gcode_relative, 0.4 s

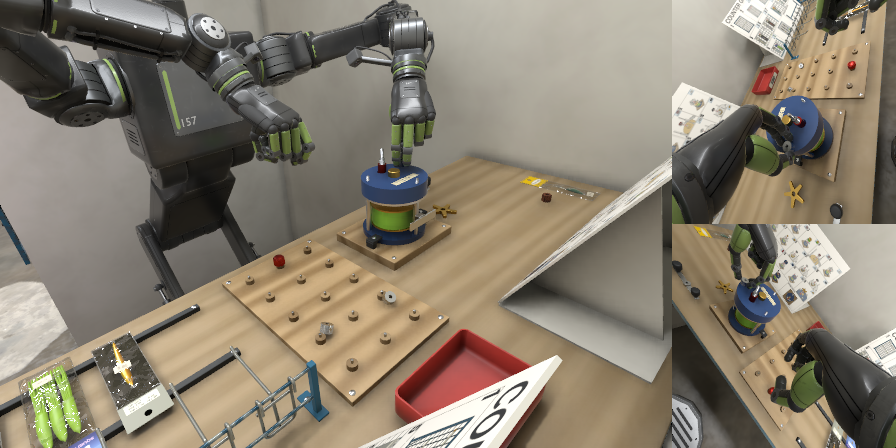R 384 -7 173, -1 0 -100, 91 42 -1, 13, tips 18 27 106, 18 67 108, 6 43 74, -10 40 66, -22 39 60. L 465 204 148, 0 1 -100, -68 73 1, 13, tips 15 -32 124, 25 -60 125, 6 -61 125, -10 -43 56, -22 -42 51. Base. Camera 920 -343 408, -67 55 -49, 66 75 -7

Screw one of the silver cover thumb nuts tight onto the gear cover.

T1 G91 G1 X-0.3 Y-0.1 Z0.1 A0.0 B0.0 C0.0 S13.6
T2 G91 G1 X0.2 Y-0.6 Z8.6 A-0.6 B-0.4 C35.8 S18.1
T2 M100 (thumb) -0.2 1.0 0.1
T2 M100 (index) -1.1 -1.9 0.0
T2 M100 (middle) 0.0 -1.9 0.0
T2 M100 (ring) 0.1 2.2 4.1
T2 M100 (little) -0.4 1.0 4.1
